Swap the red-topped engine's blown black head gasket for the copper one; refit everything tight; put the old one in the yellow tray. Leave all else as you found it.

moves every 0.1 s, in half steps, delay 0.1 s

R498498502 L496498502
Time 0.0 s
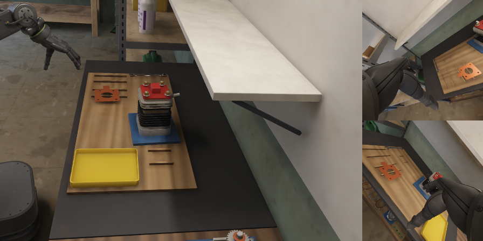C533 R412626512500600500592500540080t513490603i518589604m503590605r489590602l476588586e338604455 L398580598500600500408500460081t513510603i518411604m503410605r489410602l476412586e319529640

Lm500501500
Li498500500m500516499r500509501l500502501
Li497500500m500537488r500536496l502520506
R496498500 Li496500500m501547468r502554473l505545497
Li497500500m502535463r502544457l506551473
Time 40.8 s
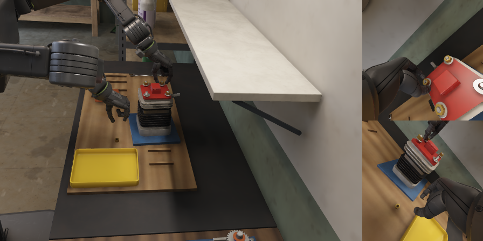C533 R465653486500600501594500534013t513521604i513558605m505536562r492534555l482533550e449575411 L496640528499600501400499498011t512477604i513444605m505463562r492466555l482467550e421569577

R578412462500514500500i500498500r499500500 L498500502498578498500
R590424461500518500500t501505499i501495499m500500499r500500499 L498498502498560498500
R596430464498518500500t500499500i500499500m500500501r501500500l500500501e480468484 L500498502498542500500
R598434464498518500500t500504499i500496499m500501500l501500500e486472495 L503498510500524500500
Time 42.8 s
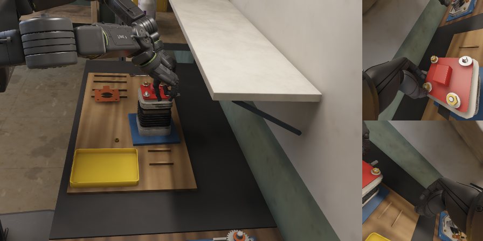C533 R500626473500600500599500513010t513523605i513555605m505536563r492534556l482533550e442564404 L495640524500600500410500543013t509479605i513444606m505463562r492466555l482467550e420572581

L491498569
L533500574t501499500
L560502544
L545504489i499506498
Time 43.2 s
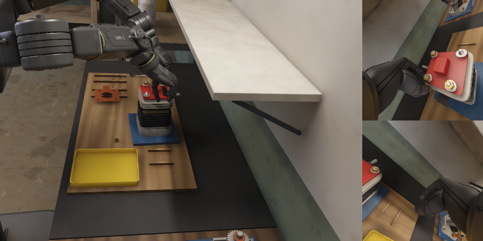C533 R500627473500600500599500513010t513523605i513555605m505536563r492534556l482533550e442564404 L499640533500600500410500543011t513477605i513444606m505463562r492466555l482467550e418575586

L503500432i500502499e529490451
L461496426e511470469
L433494463e487466505
L446496515t509496500e475484532
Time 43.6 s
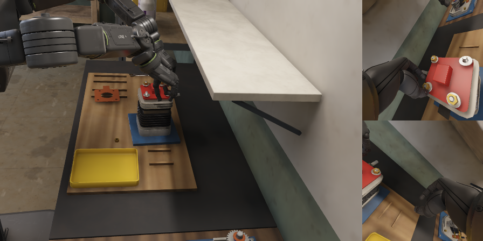C533 R500627473500600500599500513010t513523605i513555605m505536563r492534556l482533550e442564404 L495640524500600500410500543012t510479605i513445605m505463562r492466555l482467550e420571581

L489498569e476510542
L533500574e494526521
L560502542i499502500
L545502489i499507499
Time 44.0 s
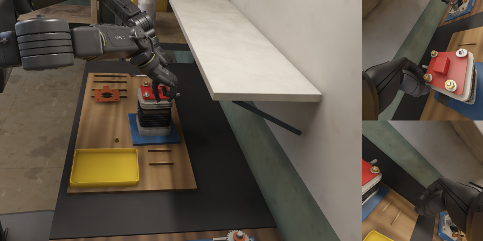C533 R500627472500600501599500513010t513523605i513555605m505536563r492534556l482533550e442564404 L497640533500600500410500543011t513477604i513443605m505463562r492466555l482467550e418574585

L503500434t499500500i499502500
L461496426e511476471
L434494461e485464505
L446496515t510496500
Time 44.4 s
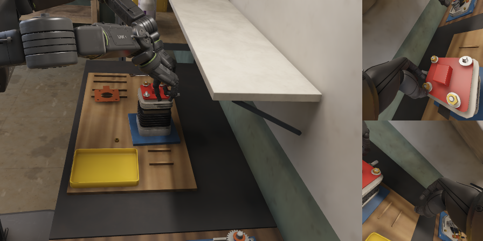C533 R499626473500600501599500513010t513523605i513555605m505536563r492534556l482533550e442564404 L493639524501600500410500543011t511478605i512445605m505463562r492466555l482467550e420571581

L489498569t504498500
L533500574
L562502544i499502499
L545502489t499500500i500507499
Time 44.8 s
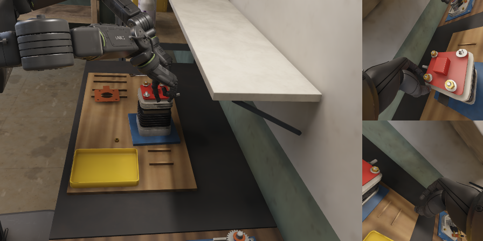C533 R500627472500600501599500513010t513523605i513555605m505536563r492534556l482533550e442564404 L497639533500600500410500543011t513477604i512443606m505463562r492466555l482467550e418574585

L503500432i500502500e529490449
L459496426e509468469
L433496463e488464503
L448496515t509496500i500499500e475484532
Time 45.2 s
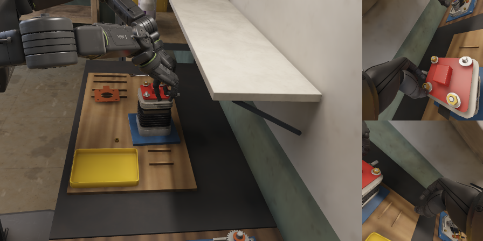C533 R500627473500600500599500513010t513523605i513555605m505536563r492534556l482533550e442564404 L494640524500600500410500543012t510479605i513445606m505463562r492466555l482467550e419570580

L491498569e476510542
L520500582t501499500e484524535
L520502562i499503499
Li500508498
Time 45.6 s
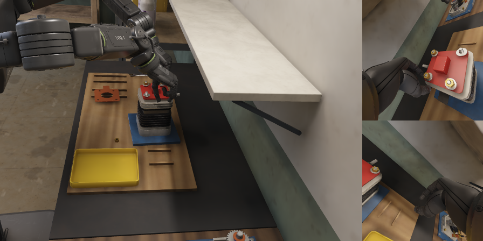C533 R500627473500600500599500513010t513523605i513555605m505536563r492534556l482533550e442564404 L495640535500600500410500543011t513477604i513443605m505463562r492466555l482467550e416571587

L497498506i500503499
Li500501500
hold
hold
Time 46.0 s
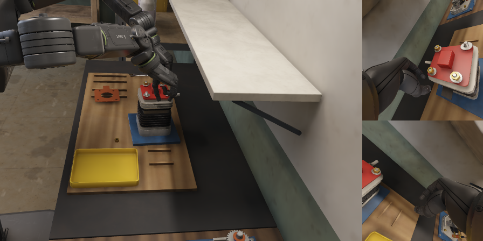C533 R499626473500600501599500513010t513523605i513555605m505536563r492534556l482533550e442564404 L495639535500600500410500543010t513477605i513444605m505463562r492466555l482467550e416571587

hold
L500500502
L498500500
hold
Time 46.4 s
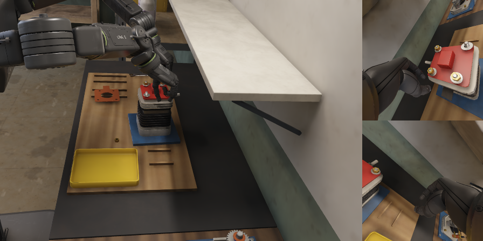C533 R500627473500600500599500513010t513523605i513555605m505536563r492534556l482533550e442564404 L495640535500600500410500543010t513477605i513444605m505463562r492466555l482467550e416572587

hold
hold
hold
L523498488
L541498470
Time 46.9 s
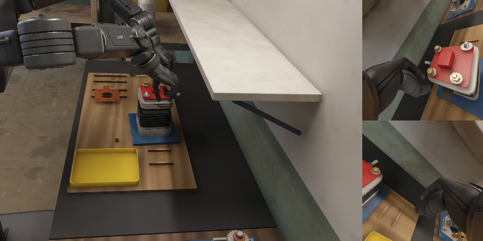C533 R500627473500600500599500513010t513523605i513555605m505536563r492534556l482533550e442564404 L495640535500600500410500543010t513477605i513444605m505463562r492466555l482467550e417572586

L522498438
L482498418e521480456
L447498444e497466486
L433496487t508498500e478470518
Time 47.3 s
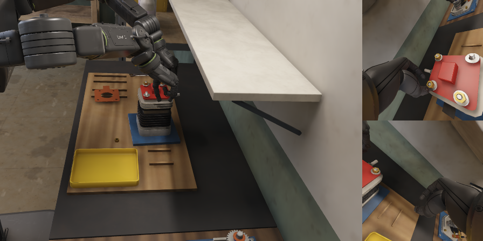C533 R500627473500600500599500513010t513523605i513555605m505536563r492534556l482533550e442564404 L498640525500600501410500543015t503482604i513444605m505463562r492466555l482467550e420570579

L465496545t509495500e474496540
L510498577t502498500e482520538
L548502559e507532507
L559504516t499500500
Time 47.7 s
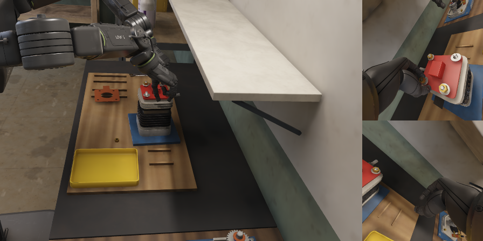C533 R499626472500600501599500513010t513523605i513555605m505536563r492534556l482533550e442564404 L496639532500600500410500543011t514477605i513443606m505463562r492466555l482467550e417571584

L525500456
L484498420
L458496439
L458496478
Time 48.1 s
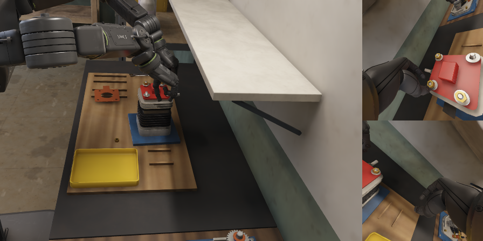C533 R500627473500600500599500513010t513523605i513555605m505536563r492534556l482533550e442564404 L498640525500600500410500543017t505483605i513444605m505463562r492466555l482467550e421570579

L480498516t505494499
L501500534t501498500
L509500531
L506500519
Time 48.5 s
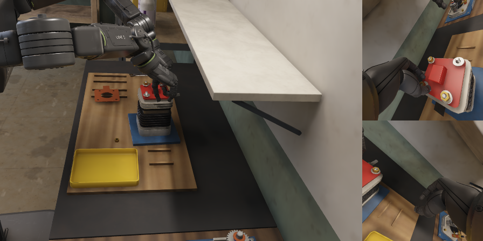C533 R499627473500600501599500513010t513523605i513555605m505536563r492534556l482533550e442564404 L495639527500600500410500543010t513477604i513444605m505463562r492466555l482467550e419570582

hold
L496498500
hold
hold
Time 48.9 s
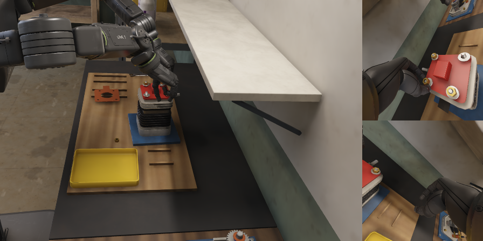C533 R499626473500600501599500513010t513523605i513555605m505536563r492534556l482533550e442564404 L496639528500600500410500543010t513477605i513444605m505463562r492466555l482467550e419571582

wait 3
L496498502
Le500496496
L496498502
hold
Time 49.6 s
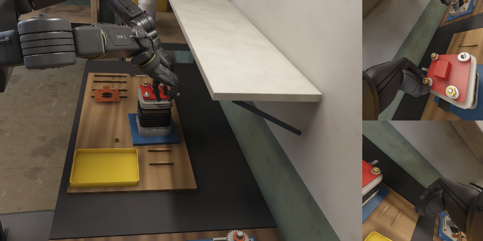C533 R499627473500600500599500513010t513523605i513555605m505536563r492534556l482533550e442564404 L496639529500600500410500543010t513477605i513444605m505463562r492466555l482467550e419570582

hold
L498498500500516500500
L498498500500530500500
L498498500500536500500
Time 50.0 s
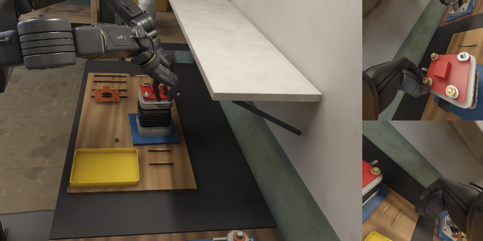C533 R500626473500600501599500513010t513523605i513555605m505536563r492534556l482533550e442564404 L496639528500600500413500550010t513477605i513444605m505463562r492466555l482467550e419572583

L498498500498532500500
L498498500498522500500
hold
hold
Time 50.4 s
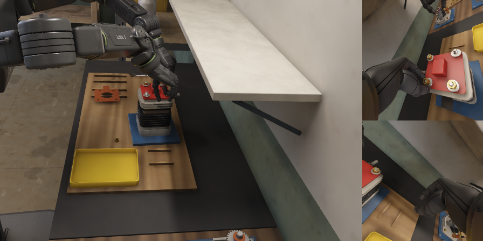C533 R500627473500600500599500513010t513523605i513555605m505536563r492534556l482533550e442564404 L496639528500600500422500562010t513477605i513444605m505463562r492466555l482467550e419577585

L496498500t500497500i500502500
Lt500495500i500504500
Lt500495500i500504500
Lt500495500i500505500
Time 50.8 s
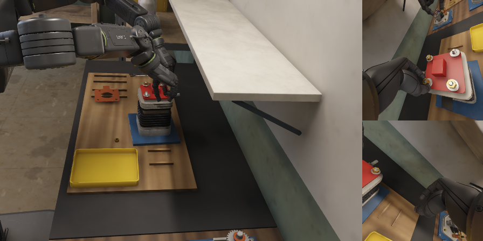C533 R500627473500600500599500513010t513523605i513555605m505536563r492534556l482533550e442564404 L496639528500600500422500563005t513473605i513447605m505463562r492466555l482467550e419577585

Lt500495500i501505500
Lt500497499i500503499
Lt500492497i501507497m500500499r500500499l500500499
Lt501488495i502511495m500500497r500500497l500500498
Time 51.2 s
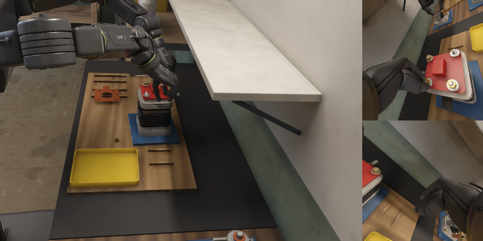C533 R500627473500600500599500513010t513523605i513555605m505536563r492534556l482533550e442564404 L496639528500600500422500563003t513472605i513449605m505463562r492466555l482467550e419577585

L498498500i502511496l501500498
L498490500t501488496m500500497l501500498
L496484500m500500497r500500498l501500498
L496478500r500500498l500500498
